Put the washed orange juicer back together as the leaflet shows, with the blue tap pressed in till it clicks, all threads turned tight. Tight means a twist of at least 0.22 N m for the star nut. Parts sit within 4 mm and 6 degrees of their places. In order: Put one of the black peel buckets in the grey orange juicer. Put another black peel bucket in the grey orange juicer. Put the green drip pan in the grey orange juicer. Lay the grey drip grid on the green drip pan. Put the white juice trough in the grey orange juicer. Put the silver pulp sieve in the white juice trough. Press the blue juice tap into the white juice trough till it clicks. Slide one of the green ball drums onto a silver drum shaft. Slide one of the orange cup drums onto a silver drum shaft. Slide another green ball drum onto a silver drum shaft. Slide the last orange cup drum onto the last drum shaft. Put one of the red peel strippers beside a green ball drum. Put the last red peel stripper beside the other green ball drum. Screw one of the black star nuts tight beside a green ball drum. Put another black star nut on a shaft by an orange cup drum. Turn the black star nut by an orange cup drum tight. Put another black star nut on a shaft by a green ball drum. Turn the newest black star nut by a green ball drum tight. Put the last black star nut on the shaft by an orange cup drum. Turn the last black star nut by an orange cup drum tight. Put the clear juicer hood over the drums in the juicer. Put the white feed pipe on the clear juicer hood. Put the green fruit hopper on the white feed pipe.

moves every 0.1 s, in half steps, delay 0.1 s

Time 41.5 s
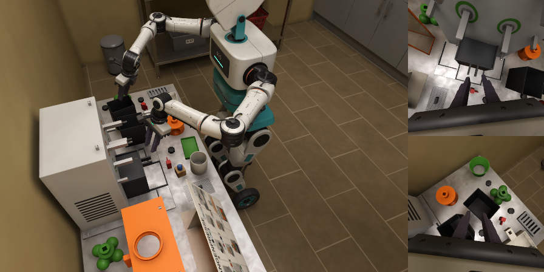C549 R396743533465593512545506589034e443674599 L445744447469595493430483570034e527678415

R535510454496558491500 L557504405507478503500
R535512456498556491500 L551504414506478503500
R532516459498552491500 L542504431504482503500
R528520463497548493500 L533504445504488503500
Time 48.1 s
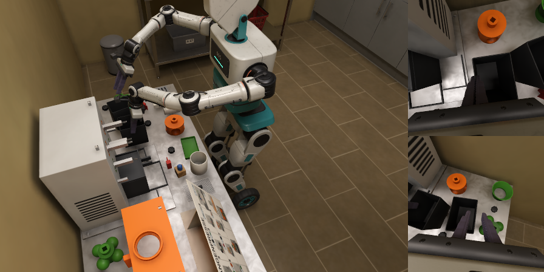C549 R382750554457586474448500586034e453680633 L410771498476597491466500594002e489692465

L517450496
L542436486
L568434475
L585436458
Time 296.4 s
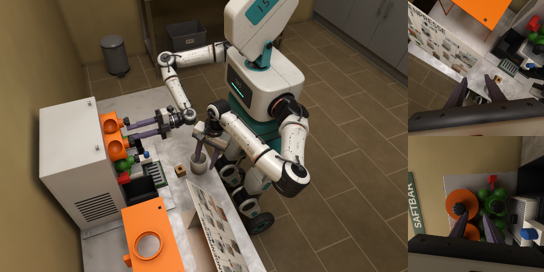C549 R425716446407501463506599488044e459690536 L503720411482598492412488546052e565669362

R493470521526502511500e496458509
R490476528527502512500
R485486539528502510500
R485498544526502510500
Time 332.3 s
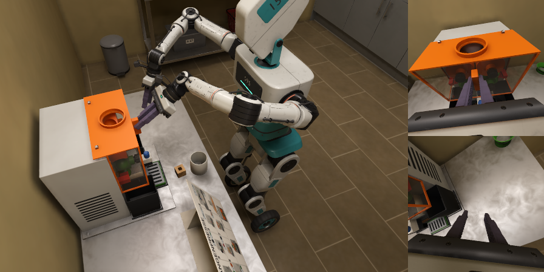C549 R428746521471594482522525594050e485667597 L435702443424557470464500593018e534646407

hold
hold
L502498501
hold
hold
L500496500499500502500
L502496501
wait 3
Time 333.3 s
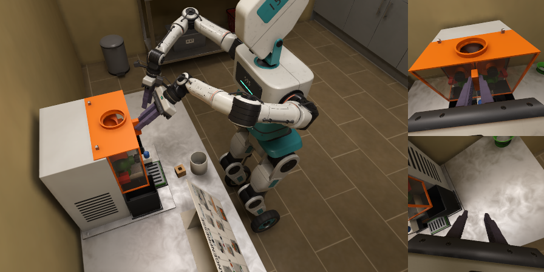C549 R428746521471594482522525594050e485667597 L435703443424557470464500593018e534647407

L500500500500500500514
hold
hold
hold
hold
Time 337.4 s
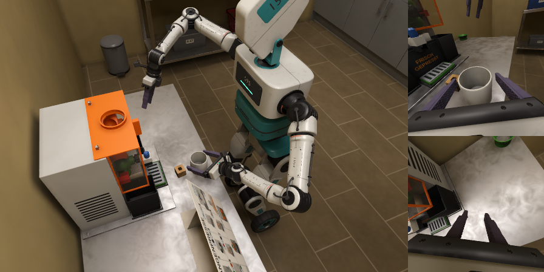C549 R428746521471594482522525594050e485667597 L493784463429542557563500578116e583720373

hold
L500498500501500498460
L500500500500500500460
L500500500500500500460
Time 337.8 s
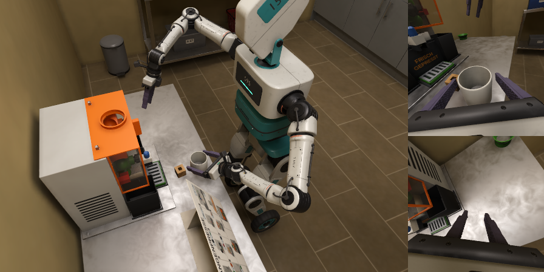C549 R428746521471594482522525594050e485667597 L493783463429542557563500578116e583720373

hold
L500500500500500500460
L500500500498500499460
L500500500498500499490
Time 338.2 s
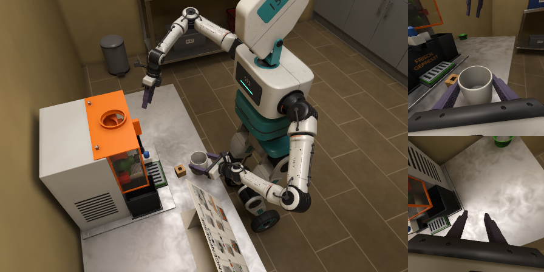C549 R428745521471594482522525594050e485667597 L493783463429542557562500578085e582719373

L500500500500500500490
L500500500500500500490
L500500500500500500500
L500500500
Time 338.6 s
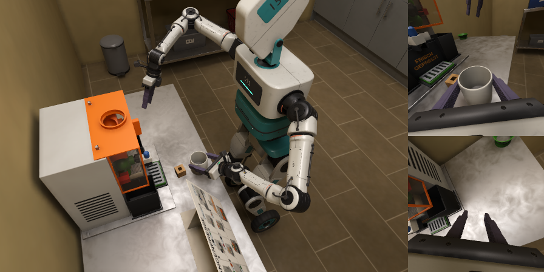C549 R428745521471594482522525594050e485667597 L493783463429542556562500578085e582719373

hold
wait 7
L500502500
hold
hold
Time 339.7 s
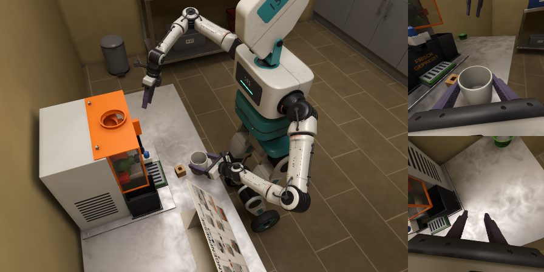C549 R428745521471594482522525594050e485667597 L493783463429542557563500578085e582719373

L496474500500498500500
L489442500500494500500
L479416497500488500500
L471400496500482500500
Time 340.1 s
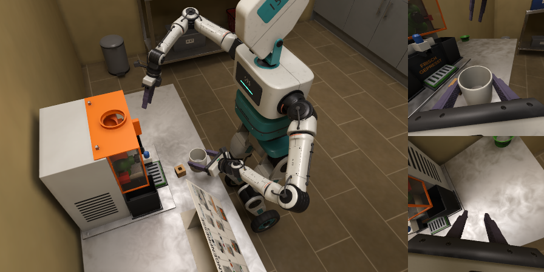C549 R428746521471594482522525594050e485667597 L490772462426542553558500581085e578711370

L468388494500478500500
L466382493500478500500
L466380493500478500500
L464380493500476500500e450426504
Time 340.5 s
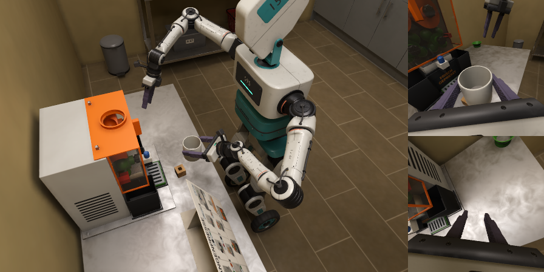C549 R428746521471594482522525594050e485667597 L483747461419543540544500590085e568696369

L464380493500476500500e449426512
L463382490502476501500e453422516
L461382489502476501500
L459382488500476500500
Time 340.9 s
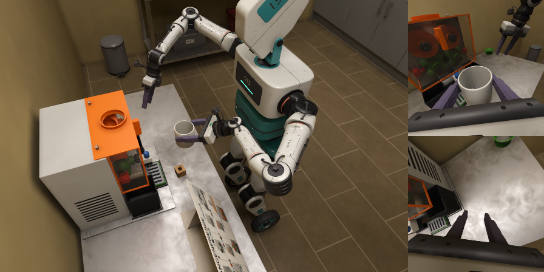C549 R428745521471594482522525594050e485667597 L475721459413542525527499596085e557678372

L457384488499476502500
L454384486499476502500
L451386483500476500500
L449388482500476500500
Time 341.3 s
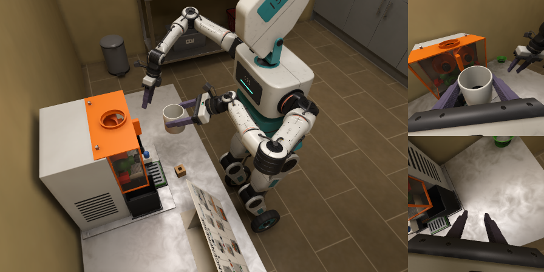C549 R428746521471594482522525594050e485667597 L465696455410543508509500600085e551660379

L441390480502476501500
L434394477501478503500
L427404472499478502500
L418414468499476502500
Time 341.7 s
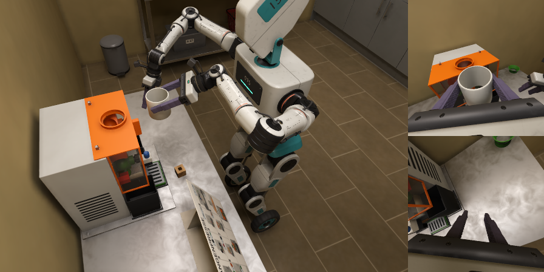C549 R428746521471594482522525594050e485667597 L451673450410543492491500600085e546649389

L407430463499476502500e469470561
L398450459499476502500
L399474457499478502500
L407494459499482502500
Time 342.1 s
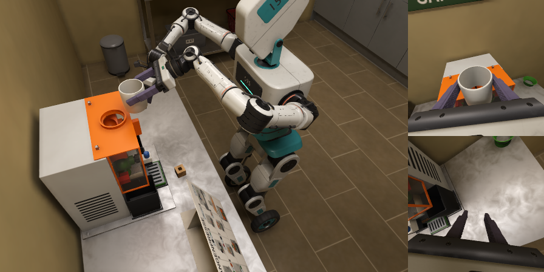C549 R428746521471594482522525594050e485668597 L432662443413543478475500597085e540644400

L422508463499484502500
L441514470499488502500
L461514480498492504500
L475512487499494502500
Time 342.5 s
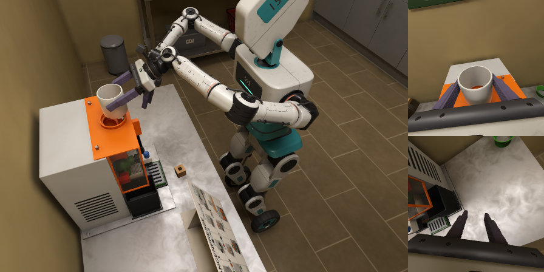C549 R428746521471594482522525594050e485667597 L416663436415543468465500594085e531648411

hold
hold
hold
hold
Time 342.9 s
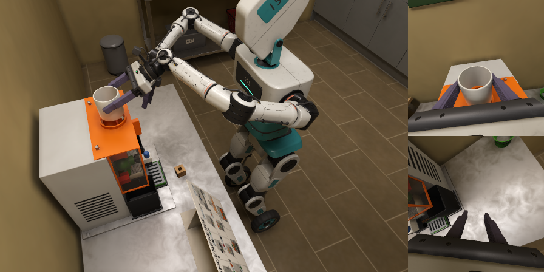C549 R428746521471594482522525594050e485667597 L415664435416543467463500593085e530649412

hold
L496514498
L495526498501500503500
L495526498
L498520499
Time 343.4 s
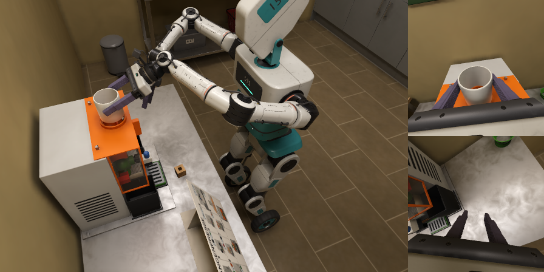C549 R428746521471594482522525594050e485668597 L414667435416542467463500593085e530650411

L502516501
L502514501
L500508500
hold
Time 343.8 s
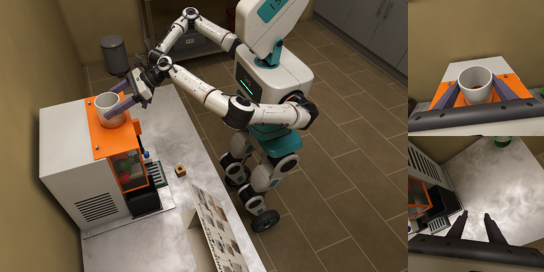C549 R428746521471594482522525594050e485668597 L414671435415542467463499593085e529652410

hold
L500504500
L498508499
L498510499
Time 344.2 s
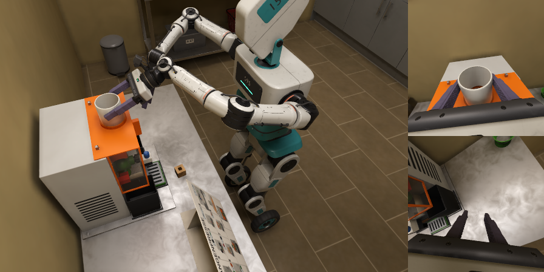C549 R428746521471594482522525594050e485668597 L414672435415542467463499593085e529653410

L500506500
hold
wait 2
L500504500501500498516
hold
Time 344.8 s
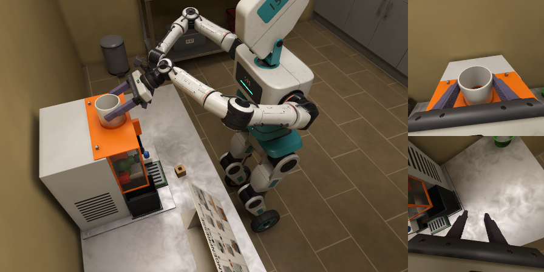C549 R428745521471594482522525594050e485667597 L414673435415542467463500593085e529653410

hold
L500500500500500500500
R498500504500500500486 L504496502
R485508524 L522486510e511482494
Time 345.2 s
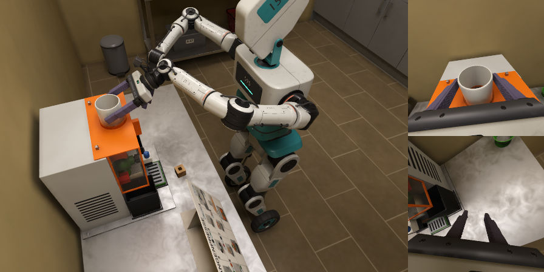C549 R428746521471594482522525594050e485668597 L414673435415542467463500593101e529653410

R472514549 L543476517
R464518576 L556472521
R460518594500502500500 L564478520503498499500
R459518607500512504500 L579496500509494495500
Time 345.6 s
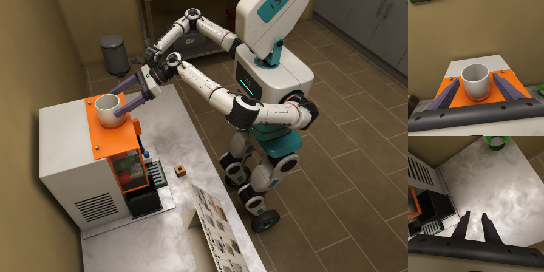C549 R421749537471594482523525594036e490672604 L426668439415542467463499593101e534647407

R460516614499524506500 L593512478513490490500
R461516616500540511500 L601528455516488488500
R459516617501550513500 L601538440519488487500e556504429
R461518616501554513500 L596546427519488487500e564512425
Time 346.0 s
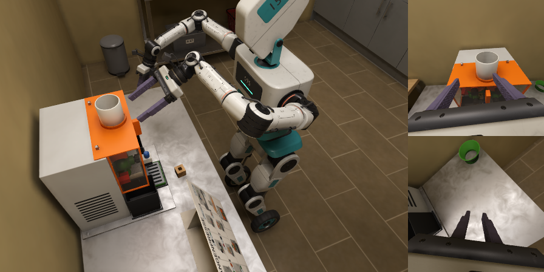C549 R412753562461591490545528585036e498678612 L447673431421552466456491589101e544647393

R461520618500556515500 L592550421517486486500e567520427
R462524619500556515500 L590552420517486486500
R462526619500556515500 L586552420519486487500
R461528616500556515500 L585554417520486485500
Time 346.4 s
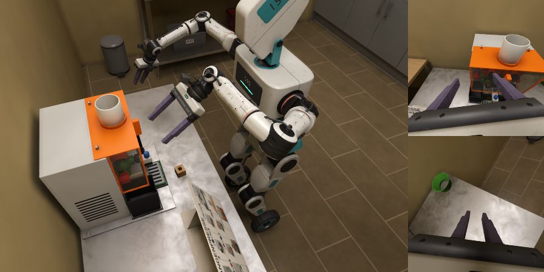C549 R404758588451587509573536559036e502681615 L466683414429563467447484583101e560653377

R461530612501554513500 L583556417518488484500
R466532601499550513500 L581556416517488486500
R469530589500544511500 L579556415517486486500e596540462
R473526571500536509500 L579554417517486486500e596540471
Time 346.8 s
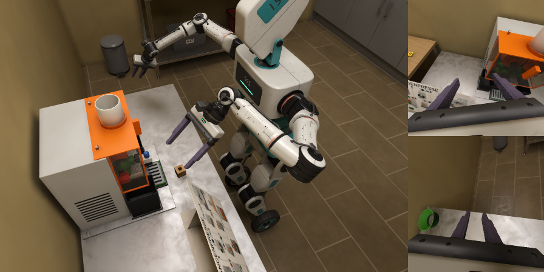C549 R396765611450582527586543528036e497682611 L484695395439574470438479575101e580663367

R479522552500528509500 L578554419519488487500e599544478
R486516536499518506500 L579556417519488487500
R493510521501512503500 L579556417516488488500
R494504508 L578556419516488488500
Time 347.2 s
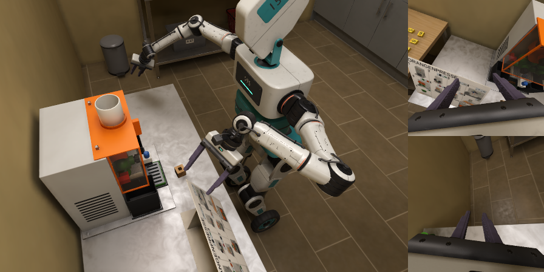C549 R393769620451580535587547514036e493683608 L502707377449582476429475566101e602673364

L578556419517488486500
L577556420517488486500
R501500498 L576556422516488488500
L571552429516488489500
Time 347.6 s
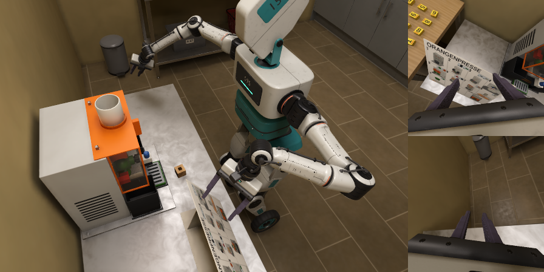C549 R393769620452580535587547513036e492683607 L516718362458589483422474557101e615679366

L565548437514488489500
L555540450511490490500
L543530462508494492500
L528520475504496495500
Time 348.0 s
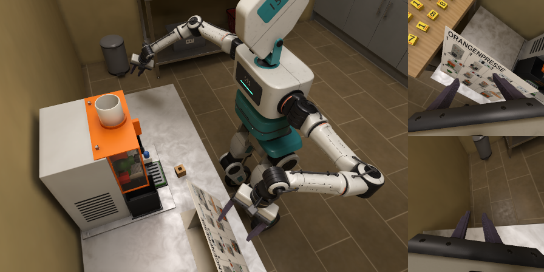C549 R393769620452580535587547514036e492683607 L531729348466593490416474548101e626682369

L517512486503498497500
L510506493501498498500
hold
hold
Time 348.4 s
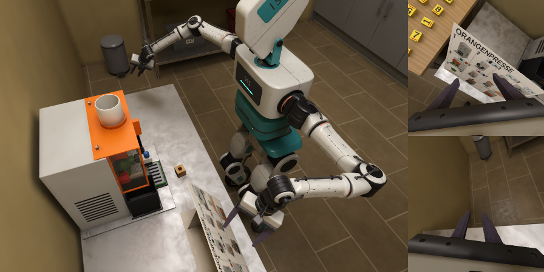C549 R393769620452580535587547514036e492683607 L533731346467594491415475547101e627683370

hold
B504500504
B516500517
B532501534
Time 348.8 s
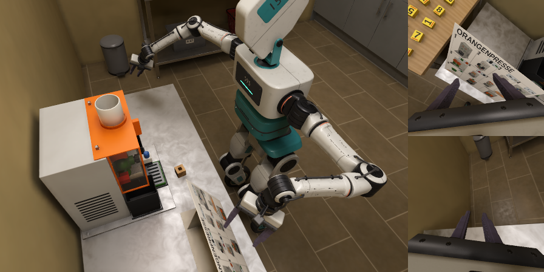C549 R388768616451580534587547515036e488683604 L535730345467594489414475545101e627682370

R494502493 L497504496 B545502547
R495502493 B550502553
L501502498 B548502552
B540502543
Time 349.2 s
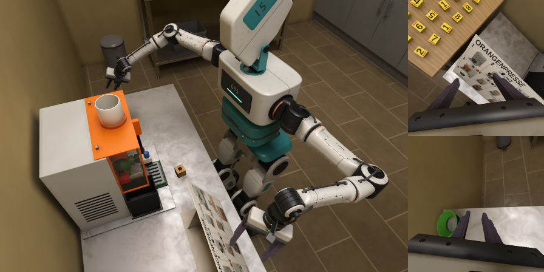C549 R354769574446580526584547528036e455683579 L540731329469594485408475532101e629683369

B526501528
R502498504 B510500511
R504498508 L500496503
R504498508
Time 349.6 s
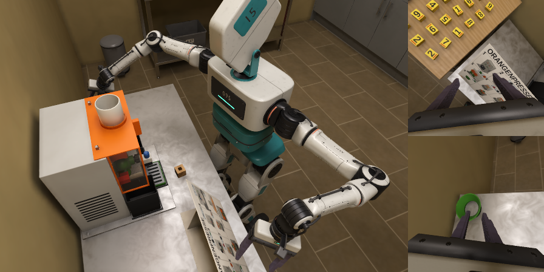C549 R345769560445580524582547532036e445683569 L543731324470594484407475527101e629683368

hold
L498502499
hold
hold
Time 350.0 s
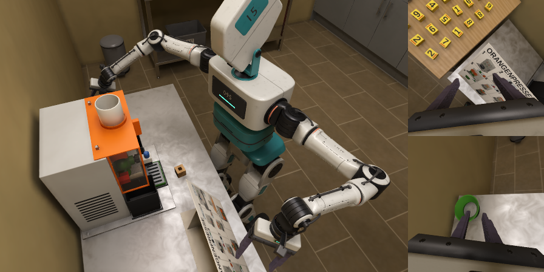C549 R345769561445580524582547532036e445683570 L543731325470594483407475527101e629682368

hold
R490520507
R482540514e485524476
R483538512
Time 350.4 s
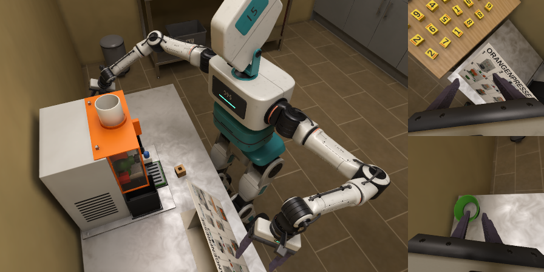C549 R344772562445580524582547533036e445683569 L543731325470594483407475527101e629682368

R490524507
R495508504
hold
R498500499
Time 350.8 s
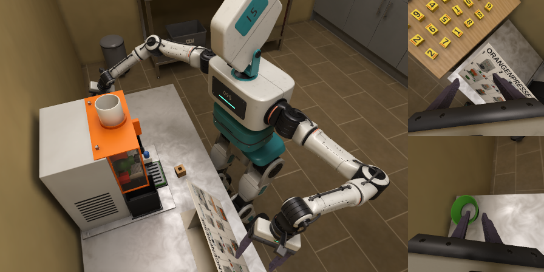C549 R341776563445580524582547533036e443687565 L543730325470594483407475527101e629683368

hold
R500500500
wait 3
R502500501
hold
hold
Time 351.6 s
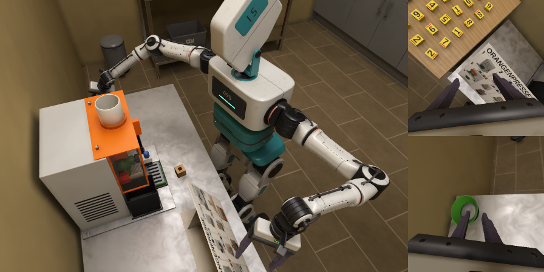C549 R342776563445580524582547533036e443687565 L543731325470594483407475527101e629683368

hold
R489520502
R478540506
R474548508
R477546508
